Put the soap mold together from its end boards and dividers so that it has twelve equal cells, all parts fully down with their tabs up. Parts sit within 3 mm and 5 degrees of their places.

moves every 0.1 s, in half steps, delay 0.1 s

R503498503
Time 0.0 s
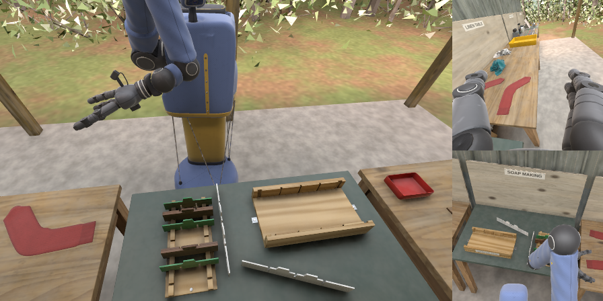C546 R390605388410530469475522594153t500408677i515590678m485590678e436481448

R503494503
R503486503e499492496
R503476503e500480494
R503464503e500468492
R503456503e500460494
R501446501e497454500
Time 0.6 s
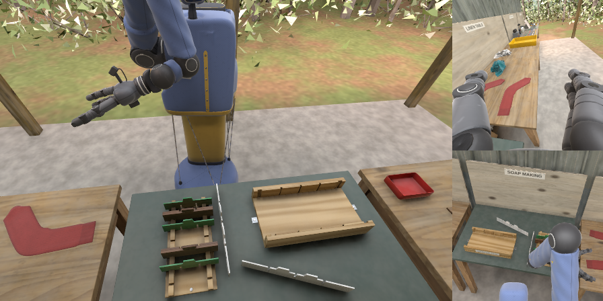C546 R390601388410530469475522594153t500408677i515590678m485590678e436477449

R501442501e494452503
R503444503e494454503
R503450503e499458499
R503454503e499460496
R503456503e500462492
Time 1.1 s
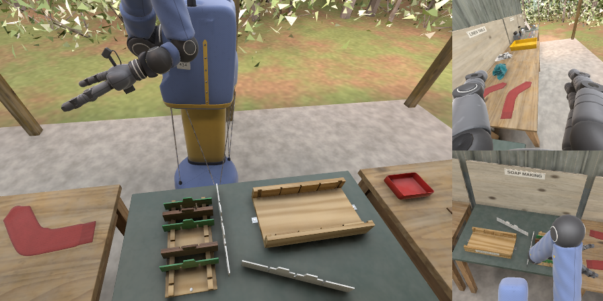C546 R390589388410530469475522594153t500408677i515590678m485590678e435465450

R503456503e500460494
R501456501e502460493
R503452503e499458496
R503454503e500458494
R503454503e500458494
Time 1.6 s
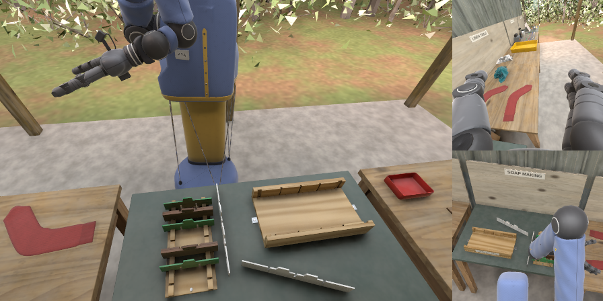C546 R390576388410530469475522594153t500408677i515590678m485590678e435453450

R503454503e499460493
R503454503e497460494
R503454503e499460496
R503456503e500460494
R503454503e500460494
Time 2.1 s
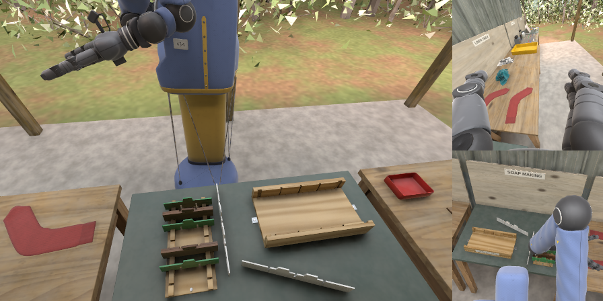C546 R390565388410530469475522594153t500408677i515590678m485590678e435442450

R503454503e500460494
R503454503e500460494
R503460503e502462490
R503468503e505468485
R503478503e503480486
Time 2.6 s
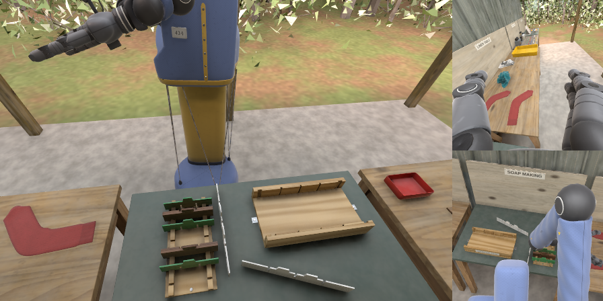C546 R390554388410530469475522594153t500408677i515590678m485590678e436431450

hold
hold
hold
hold
hold
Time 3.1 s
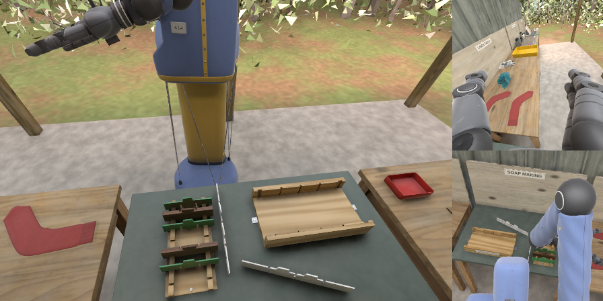C546 R390552388410530469475522594153t500408677i515590678m485590678e436428448

B500501500
B501506501
B502515503
B503526505
B504536508
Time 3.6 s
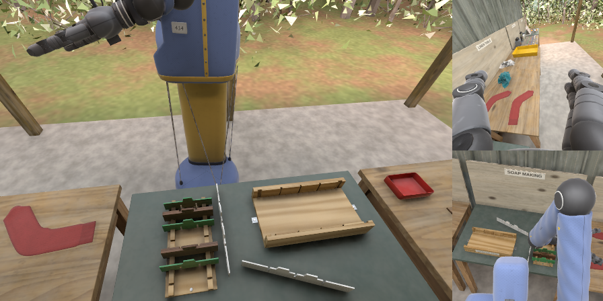C546 R392552388410530469475522594153t500408677i515590678m485590678e440428448

B504545510
B505554511
B506560512
B507565513
B507569514
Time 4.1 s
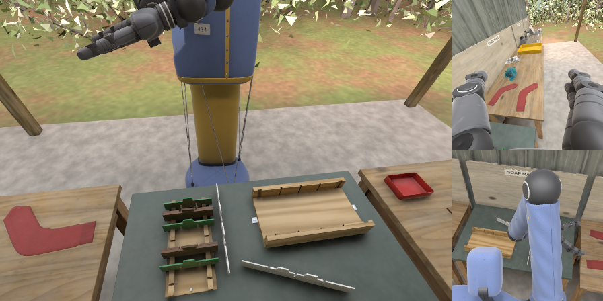C546 R419552384411530466472522593153t500408677i515590678m485590678e467428446

B507571515
B507571515
B507569514
B507566513
B506560513
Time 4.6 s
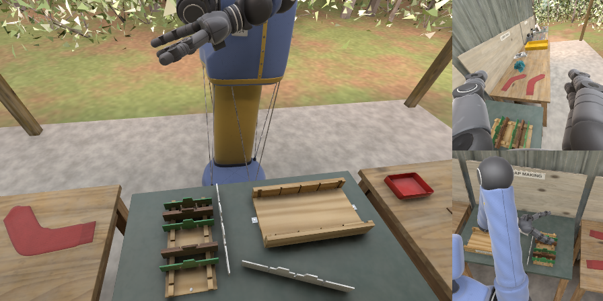C546 R467552379413530461467522592153t500408677i515590678m485590678e507428443

B505554511
B505546509
B504537508
B503527506
B502517503
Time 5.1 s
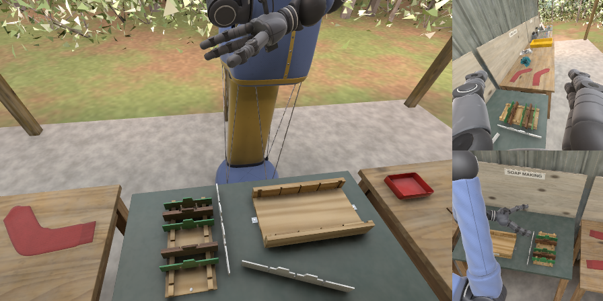C546 R499551377414530458463522590153t500408677i515590678m485590678e537428442

hold
hold
hold
hold
hold
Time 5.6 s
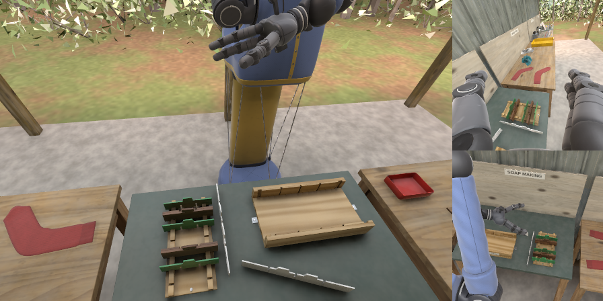C546 R503552376415530458463522590153t500408677i515590678m485590678e542428442

hold
R499512499502500496500t500506500i500494500m500494500e500502497
R489532494505502490500t500512500i500488500m500488500
R481556485509502480500t500511500i500489500m500489500e432510446
R474574478512502475500t500509499i500490499m500490499e388518416
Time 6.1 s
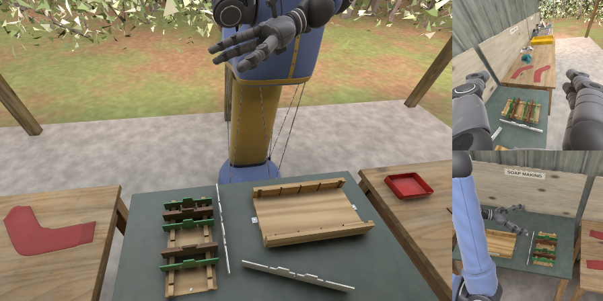C546 R503555376415533458464522591146t500415677i515583679m485583679e541428441

R468588472514502471500t500507499i500490499m500490499e362528402
R467592473514502471500t500506500i500489500m500489500e350540402
R470592476515502469500t500506500i500488500m500488500e343550409
R474592478515500469500t500507500i500488500m500488500e340558417
R472592477512500469500t500508500i500488500m500488500e337568426
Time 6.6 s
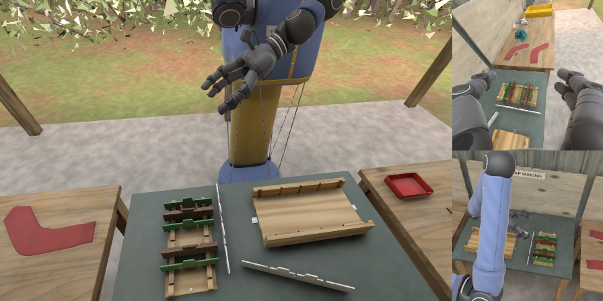C546 R494578368425557466471518594116t500427677i515566678m485566678e507436418

R471594475512502469500t500508500i500488500m500488500e335578435
R470594474515502469500t500509500i500488500m500488500e333586448
R470592474515502469500t500509500i500488500m500488500e336592460
R470594474515502469500t500509500i500488500m500488500e341598471
R470594474512502469500t500509500i500488500m500488500e348602481
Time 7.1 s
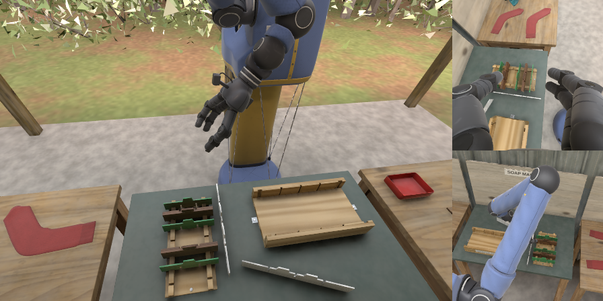C546 R487604361443579477478512597084t500441677i515547678m485547678e467456403

R470594474512502469500t500510500i500488500m500488500e355604491
R471592475512502469500t500512500i500489500m500489500e366604500
R470592474515502469500t500512500i500495500m500495500e375606507
R470592474515502469500t500512500i500496500m500496500
R470592474512502469500t500512500
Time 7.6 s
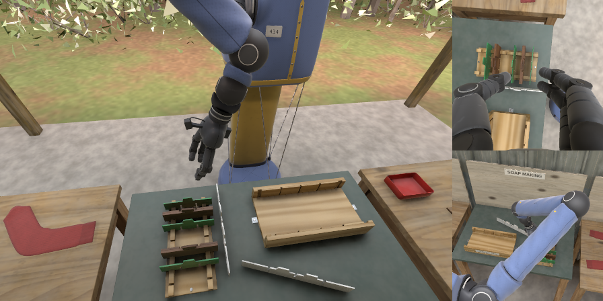C546 R478630353466594490483504598051t500457677i515531678m485531678e433482400

R473592474512502469500t500503499i500497499m500497499e403610517
R475586474512502472500t500502500i500499500m500499500e402630518
R475582477511502473500t500503500i500498500m500498500e419620519
R479570481509502478500t500511498i500493499m500493499e441596517
R486554485506500483500t500504500i500500501m500500501e457580513
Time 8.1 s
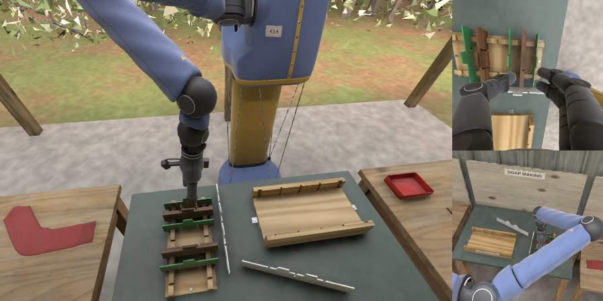C546 R470654346490599503485495599039t500467677i515528678m485528678e410510403

R493538493503500489500i500502500m500502500e470564509
R499528499e484544504
R501514501e494526500
R501504501i500501500m500501500e497514500
Re497508500
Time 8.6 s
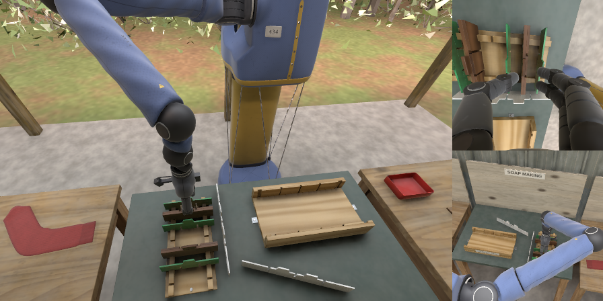C546 R468665344499600507485493599035t500471676i515528678m485528678e404523405

hold
hold
hold
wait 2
R503496503
R504494504
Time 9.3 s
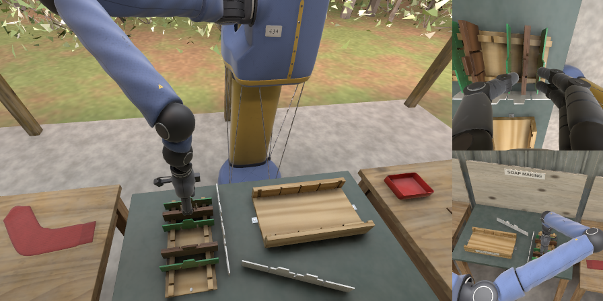C546 R468665344499600506485493599035t500471676i515528678m485528678e403524405

R504494504
hold
R503496503
hold
R501496501t500503500i500497500m500497500
R497498497t500505500i500496500m500496500
R490502493500502500500i500496500m500496500e491524503
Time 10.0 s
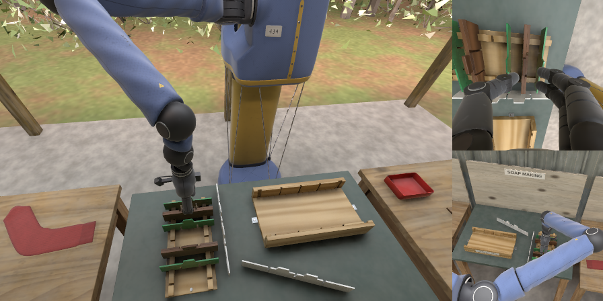C546 R468665344499600506485493599032t500472676i515527678m485527678e403523405

R490516493t500505500i500496500m500496500e489542502
R493530496t500505500i500496500m500496500e489554500
R499536499t500505500i500496500m500496500
R500536500t500505500i500496500m500496500
R503530503t500505500i500496500m500496500
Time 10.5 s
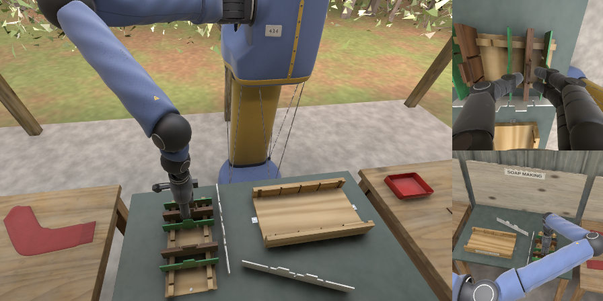C546 R466671342499600507486493599018t500480676i515521678m485521678e402532405

R503518503t500505500i500496500m500496500
R503508503t500505500i500496500m500496500
Rt500505500i500496500m500496500
Rt500505500i500496500m500496500
R501496501t500501500i500501500m500501500
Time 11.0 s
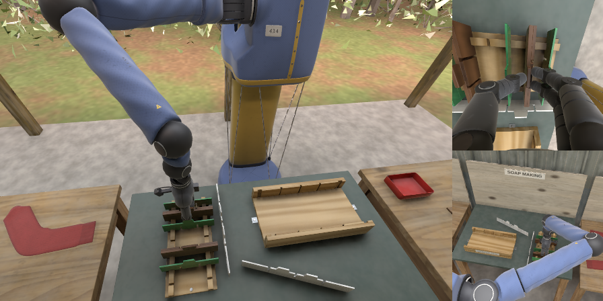C546 R466676342499600507486493599006t500487677i515515678m485515678e402534404

Rt500506497i500496498m500496498
R501496501t500513494i500490496m500490496
R501480501t500518491i500485494m500485494
R501460501
R503436503t500517491i500486494
R503420503500502500500e491468517
R507416502500512500500e492468515
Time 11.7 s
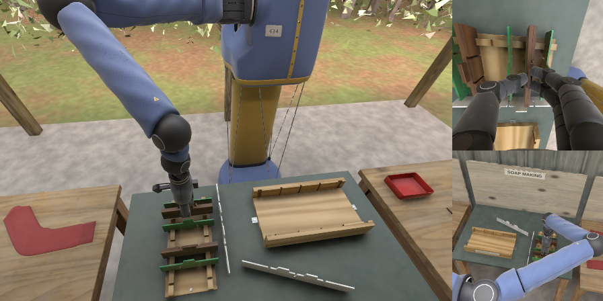C546 R466671342499600506486493599003t500489676i515514677m485514677e401532406

R513424502500524500500e497474511
R530438502501532499500
R544452503501536499500
R558466500501538499500
R565476502500538500500
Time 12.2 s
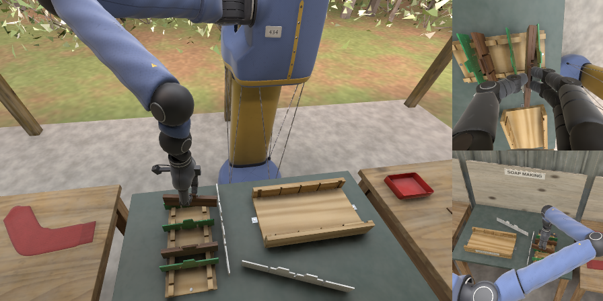C546 R472652342502600506507494600002t500489676i515514677m485514677e400525408

R566484503500538500500
R566488503499538499500
R568492502500538497500e525502474
R568496505500536497500e526504473
R569496504499538499500e526508473
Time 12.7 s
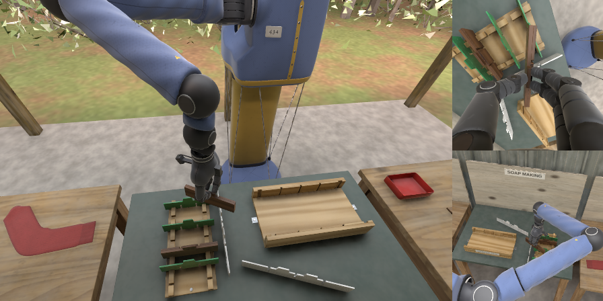C546 R488648342504600505541494591002t500489676i515514677m485514677e406525402

R569498504499538499500e525510474
R568498502499538499500e529508473
R568496502499538499500e528508474
R566496503499538499500e532508473
R568496505499538499500
